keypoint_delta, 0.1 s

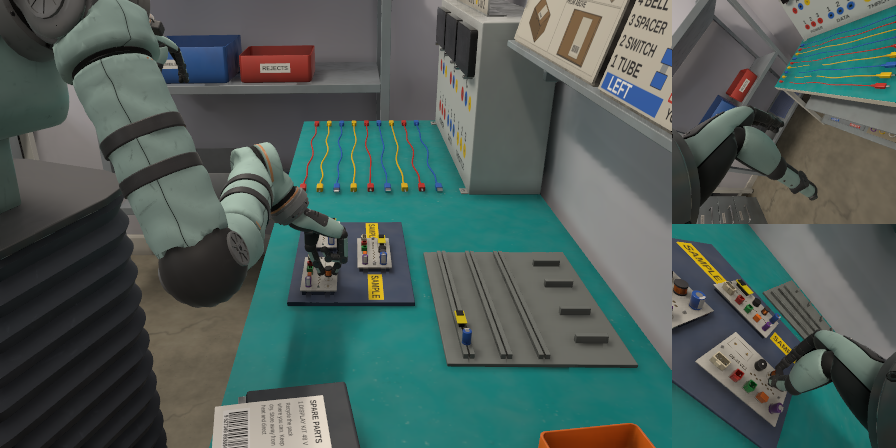R -21 473 851, 3 100 0, 100 -3 -2, 2, tips 13 28 105, 13 49 106, 5 36 61. L -356 255 1280, 0 100 0, -39 0 -92, 81, tips 13 10 103, 18 -89 104, 3 -89 105. Base. Camera 511, -1 42 91, 100 2 0

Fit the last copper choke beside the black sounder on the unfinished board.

R500502500505500500496500500t500502500i500498499m500500500 L500500500
